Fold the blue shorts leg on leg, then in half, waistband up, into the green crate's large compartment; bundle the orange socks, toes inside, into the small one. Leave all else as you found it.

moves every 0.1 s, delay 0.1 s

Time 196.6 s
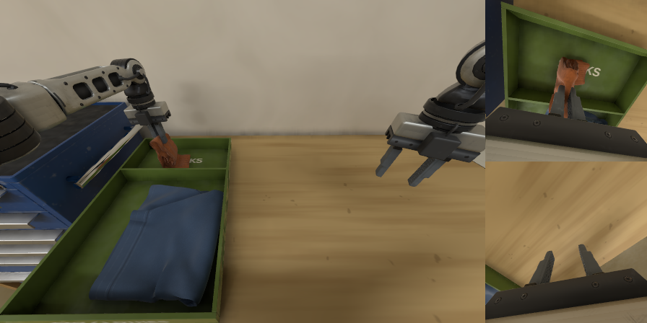C539 R581563316500600500587500451048e624523260 L429578374509600500600491502008e410527303 E500540

L488508500500500502500
L490507499500500502500
L495504499
hold
L500500500
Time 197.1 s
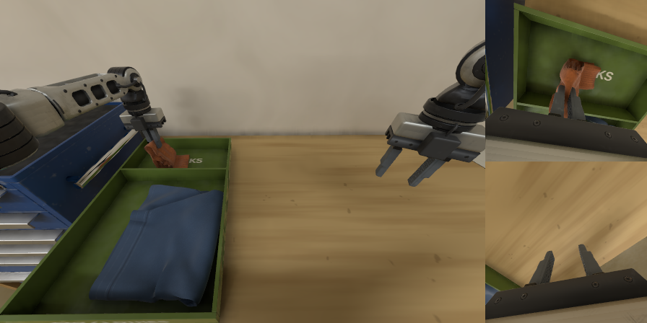C539 R581563316500600500587500451048e624523260 L423583374505600500600495502008e408528303 E500540

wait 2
L501499501500500502500
L502498501500500505500
L504498500500501506500
L504498500500501507500
L504498500500500508500
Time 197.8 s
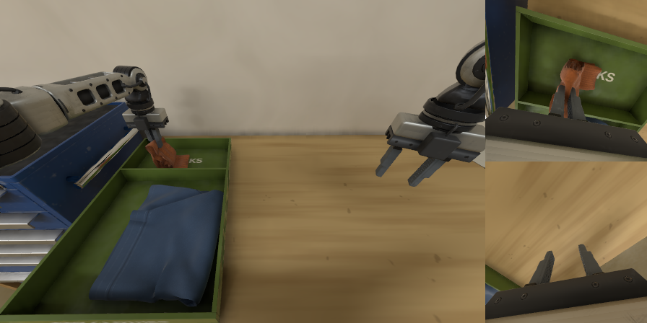C539 R581563316500600500587500451048e624523260 L423582374500600500600500502008e409527303 E500540

L505498500500500509500
L507498500500500509500
L507498500500500510500
L508499500500500510500
L509500500499501511500
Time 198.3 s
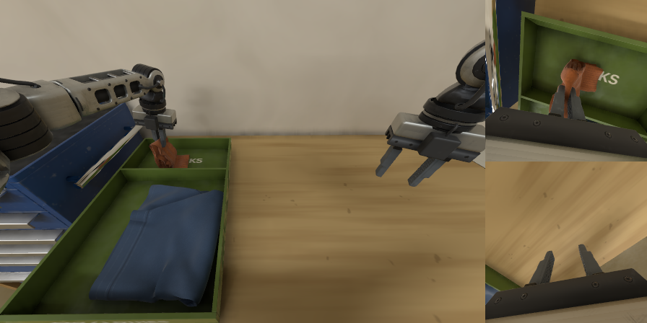C539 R581563316500600500587500451048e624523260 L427581374482598500598518502008e414525305 E500540

L510500500499500512500
L511500501500500512500
L511500501500500512500
L512501500500500512500
L515503500500500511500
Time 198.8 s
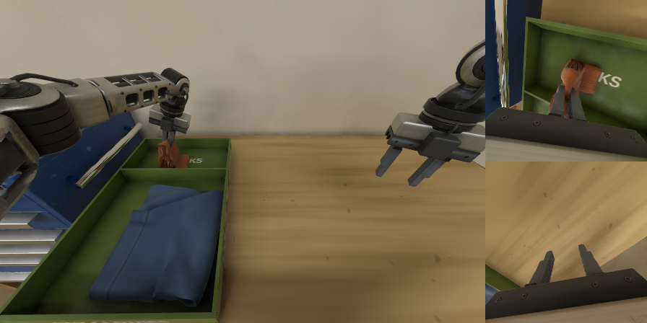C539 R581563316500600500587500451048e624523260 L432581374461592499592539502008e424525309 E500540

L516506500500500509500
L518510500499500507500
L519514500499500506500
L518515501500500504500
L516515501
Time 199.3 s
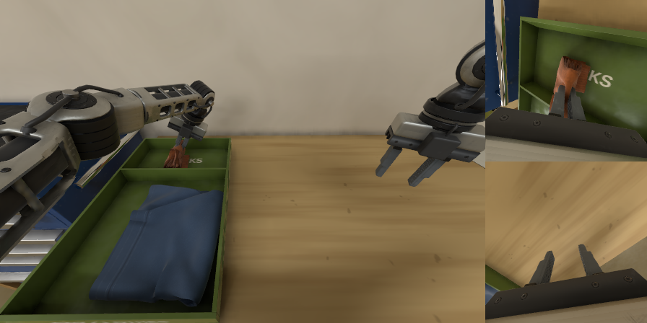C539 R581563316500600500587500451048e623523260 L442586374448586498586552502008e437529311 E500540

L514515500
L512516500500501499500
L510515501500501498500
L508514501500500497500
L506512500500500497500
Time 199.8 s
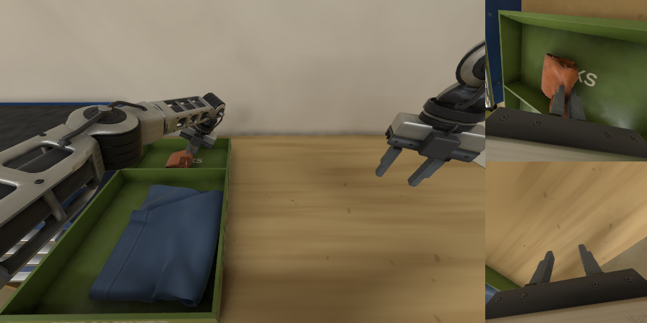C539 R581563316500600500587500451048e624523260 L448594375449586499586551501008e445534311 E500540

L504511500500500498500
L502507500
L501502500500500499500
hold
hold
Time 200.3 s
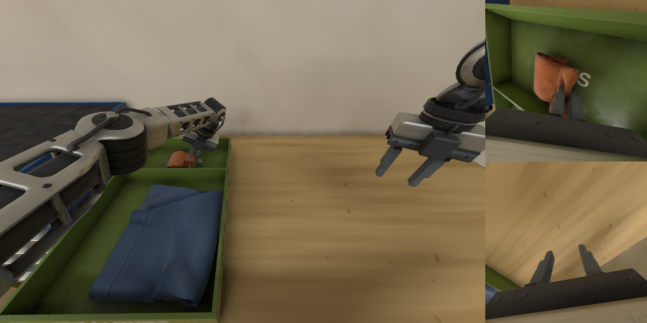C539 R581563316500600500587500451048e623523260 L450598375452588499588548502008e446537311 E500540

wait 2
L500502500
L501505500500500500507
L503506500500500499500
L504505500500500498505
L505503500500500497500
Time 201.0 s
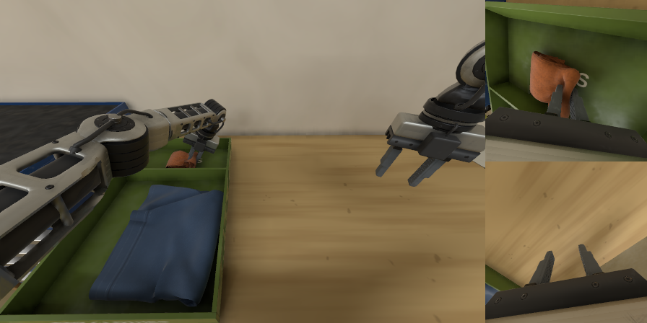C539 R581563316500600500587500451048e624523260 L450600375453588499588547502015e447537311 E500540

L505503500500500497500
L505502500500500497500
L506501500500500496500
L509500500500500496500
L512501500500500495500
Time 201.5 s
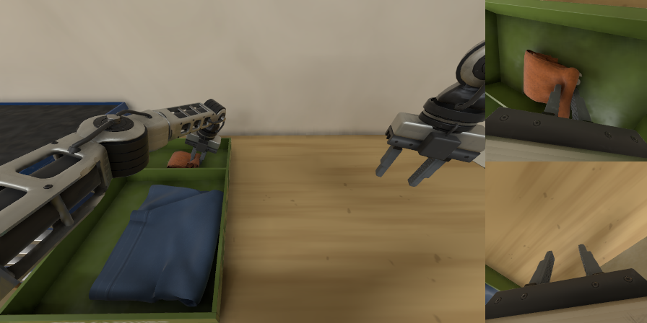C539 R581563316500600500587500451048e624523260 L453601375459591499591541502020e447538311 E500540

L513501500500500494500
L513501501501500494505
L514500501501500494500
L515500500500500494504
L514497500500500494500
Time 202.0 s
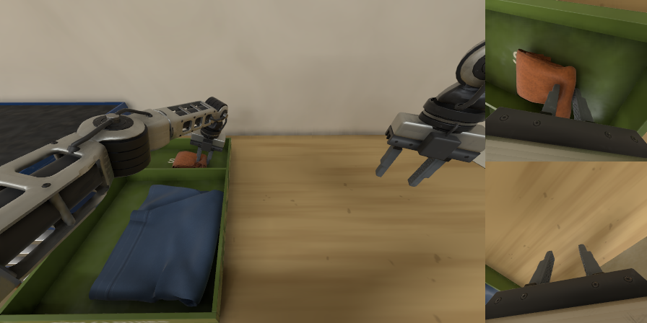C539 R581563316500600500587500451048e624523260 L460601375467595499595533502025e447537311 E500540

L512494500500500494506
L509486501500500494500
L506480501500500492508
L501472500500500491500
L495467500500500490510
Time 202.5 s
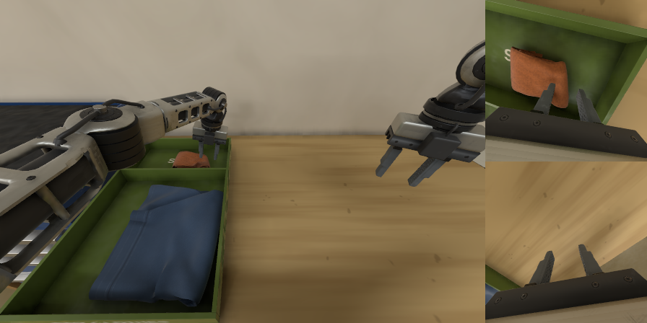C539 R581563316500600500587500451048e623523260 L466594375481598499598519502042e445534311 E500540

L490465500501500490500
L487466499500500490508
L485471499500500491500
L485476500500500493506
L487483500
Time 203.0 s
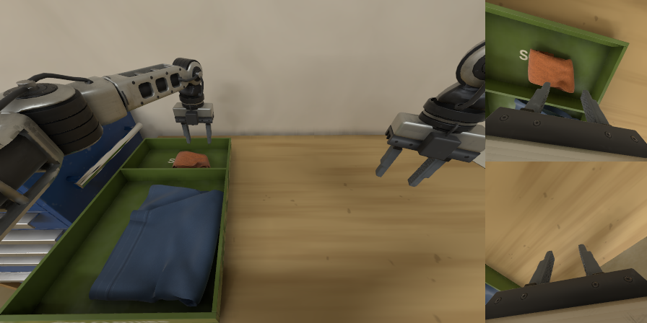C539 R581563316500600500587500451048e624523260 L460577375498600500600502502066e431526310 E500540

L491489500
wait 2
L500500500
hold
L499499499
L498497492e488493496
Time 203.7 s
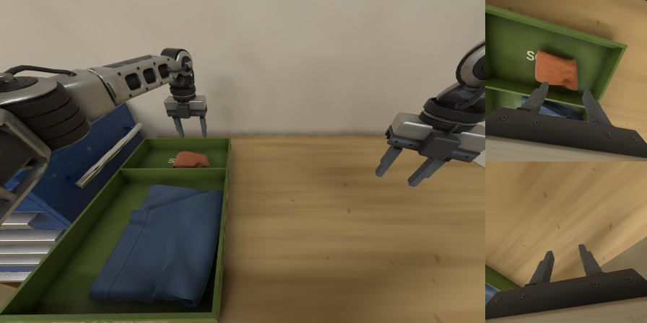C539 R581563316500600500587500451048e624523260 L457573375500600500600500502066e427523309 E500540

L496495485500499500500e478492493
L494492479
L493490475
L492489471500499499500
L492488468
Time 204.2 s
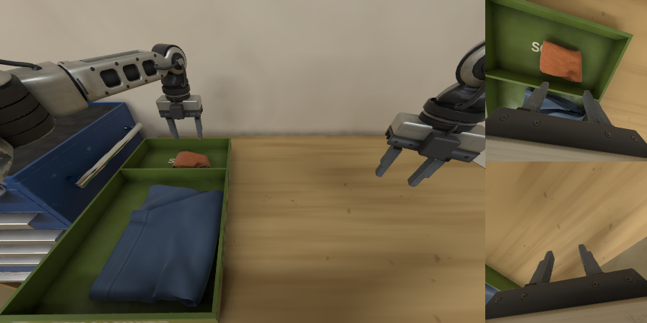C539 R581563316500600500587500451048e624523260 L455570368500600500600500503066e416520305 E500540

L491486465499499500500
L491486463499498500500
L490486461
L489485461499499500500
L490485462499499500500
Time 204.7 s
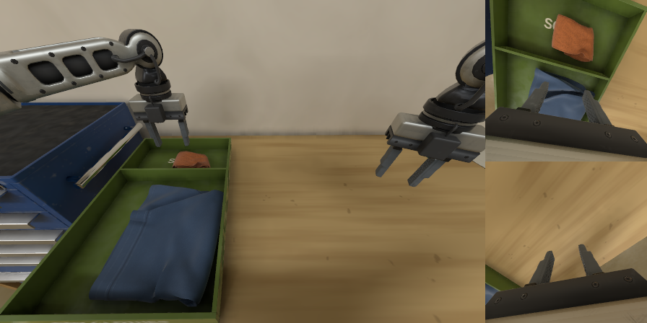C539 R581564316500600500587500451048e624523260 L450564350500600501600500505066e399517296 E500540

L491486462499498500500
L491486464
L491487466499499500500e483494480
L492488470499499500500
L493489473
